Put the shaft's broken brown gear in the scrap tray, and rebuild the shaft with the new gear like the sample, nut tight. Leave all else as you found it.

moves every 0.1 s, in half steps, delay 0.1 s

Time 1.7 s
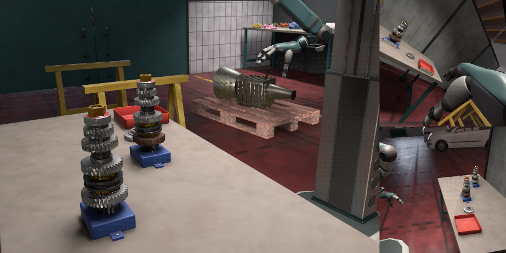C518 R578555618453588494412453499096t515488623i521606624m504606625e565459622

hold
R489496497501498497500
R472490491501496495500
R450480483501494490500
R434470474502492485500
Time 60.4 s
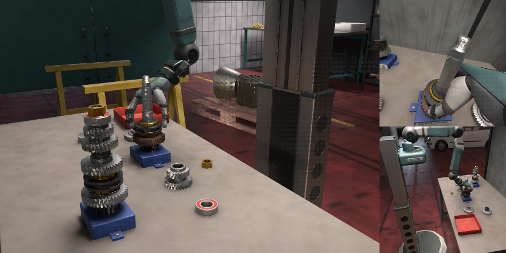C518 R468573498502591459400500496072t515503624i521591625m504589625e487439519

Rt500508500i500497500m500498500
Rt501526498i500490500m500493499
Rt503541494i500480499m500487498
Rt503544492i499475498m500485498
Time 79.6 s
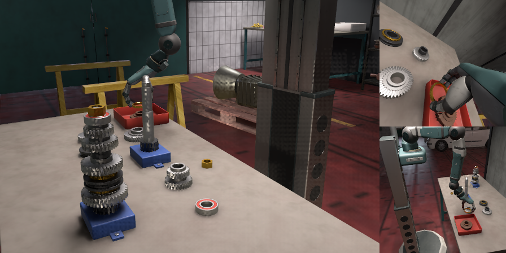C518 R451577565500600500400500505049t515513624i521577625m503578625e475437566

R505518434500484500500
R505524450498488501500
R504524467498492501500
R501516483
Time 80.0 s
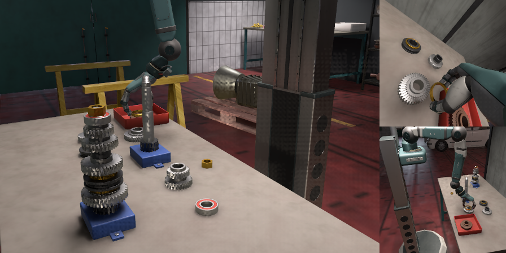C518 R452582553500600500400500494049t515513624i521577625m503578625e475442558

hold
hold
hold
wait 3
R500502481500494500500
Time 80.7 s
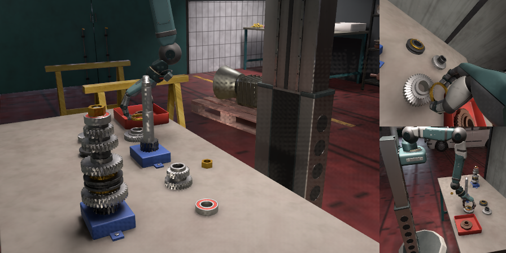C518 R452583552500600500400500493049t515513624i521577625m503578625e475442558

R500504461500490500500
R499506454500488500500
R497508460500490500500
R499512475500494500500
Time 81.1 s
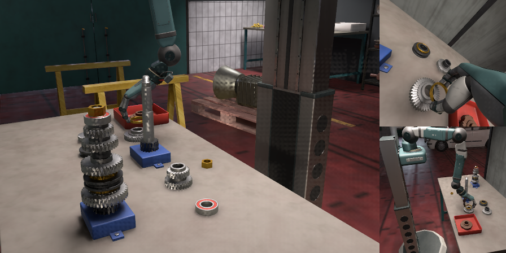C518 R452584545500600500401500486049t515513624i521577625m503578625e476444551

R501516486500496500500
R500516493
R501516497
R500516500
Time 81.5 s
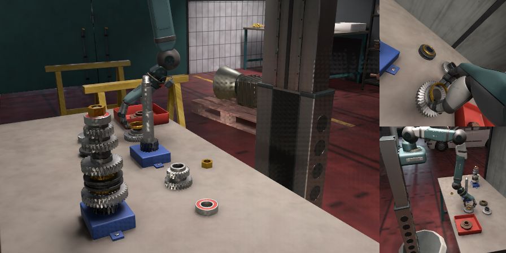C518 R452588542500600500401500483049t515513624i521577625m503578625e476447550

R500514500
R500514500
R500512500
R500508500
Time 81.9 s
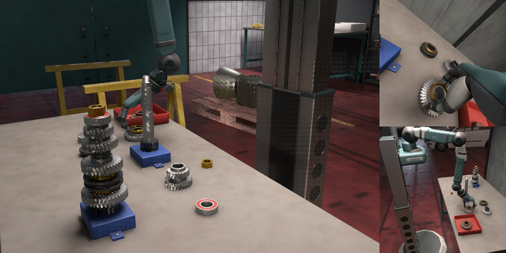C518 R452591542500600500401500483049t515513624i521577625m503578625e477450550

hold
hold
Rt500508499i500496500m501497500
R503502501t500501500i500501500m500500501
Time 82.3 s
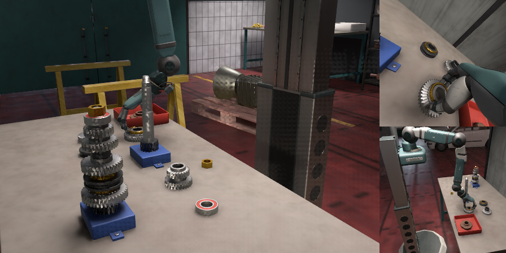C518 R452591542499600500401499483049t515512624i521577625m503577624e477451550

Rt500498500i500502500m500502500
R502500499499502498500t500496500i500504500m500504500
R501496502492514498500t500490500i500511500m500512500
R500494504482524497500t500479499i500522500m500524500
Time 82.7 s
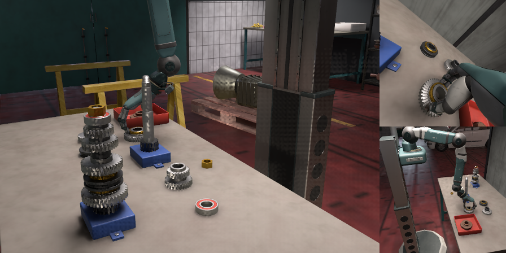C518 R452591542500600499401500485056t515509624i521580625m504580625e477450550

R500492504480530498500t500479498i500522499m500524500
R500492504478530499500t500487498i500514499
R500492504478530502500i500507499
R501492506479530503500
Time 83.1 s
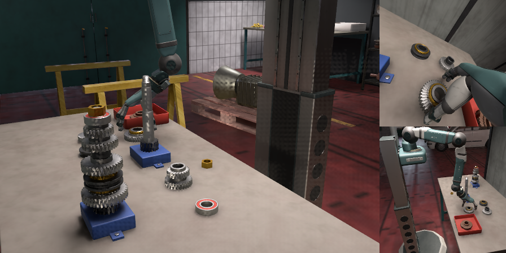C518 R452589542499599483400500507096t515488623i521604625m504605625e476450552

R503492505479528503500
R503492505477528504500
R503492505476528507500
R503494505479524508500
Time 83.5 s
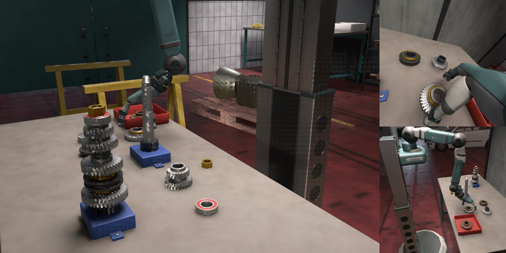C518 R452587543490594468404500529096t515488623i521605624m504606625e476452553

R502496503487514505500
hold
hold
R500500500500500500500
